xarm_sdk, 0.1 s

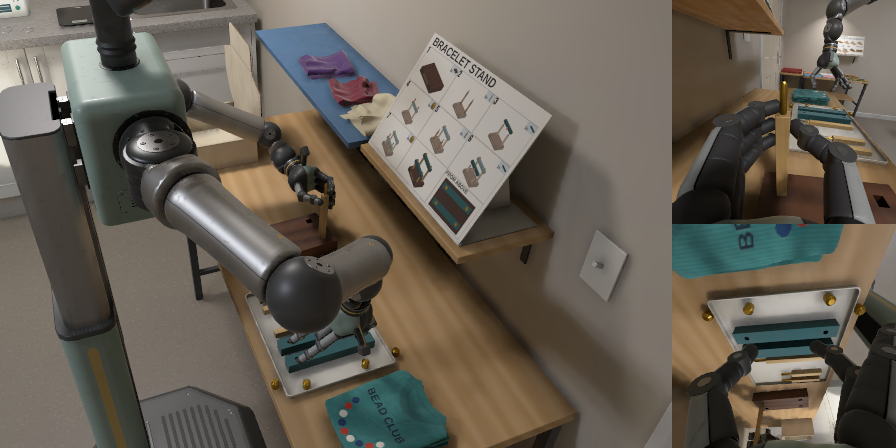R 374 -309 116, 0 27 -96, -100 1 1, 60, tips 0 -40 145, 23 102 130, 0 38 146, -23 103 129. L 505 119 158, 13 -99 0, -99 -13 -1, 12, tips 0 14 144, 23 -12 147, 0 -15 147, -23 -14 147. Base. Camera -17 -1105 1113, 33 72 -61, 92 -39 3
right.set_servo_cartesian([373.8, -308.5, 116.3, 179.7, 15.9, -90.7])
right.set_gripper_position(406)
right.move_thumb(0.0, -40.0, 144.7)
right.move_index(23.0, 101.5, 130.2)
right.move_middle(0.0, 37.9, 146.4)
right.move_ring(-23.0, 102.6, 129.1)
left.set_servo_cartesian([504.9, 119.2, 158.0, -65.2, -89.7, 162.6])
left.set_gripper_position(80)
left.move_thumb(0.0, 14.2, 144.5)
left.move_index(23.0, -11.9, 147.2)
left.move_middle(0.0, -15.4, 147.0)
left.move_ring(-23.0, -13.9, 146.8)
base.move(0.0, 0.0, 0.0)

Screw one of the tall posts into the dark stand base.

right.set_servo_cartesian([373.9, -308.6, 116.2, 179.7, 15.9, -90.7])
right.set_gripper_position(408)
right.move_thumb(0.0, -39.6, 145.3)
right.move_index(23.0, 102.9, 128.8)
right.move_middle(0.0, 38.3, 146.5)
right.move_ring(-23.0, 102.5, 129.2)
left.set_servo_cartesian([504.9, 118.9, 153.9, -69.3, -89.7, 166.7])
left.set_gripper_position(0)
left.move_thumb(0.0, 7.5, 141.9)
left.move_index(23.0, -8.0, 145.8)
left.move_middle(0.0, -11.4, 145.8)
left.move_ring(-23.0, -8.5, 144.8)
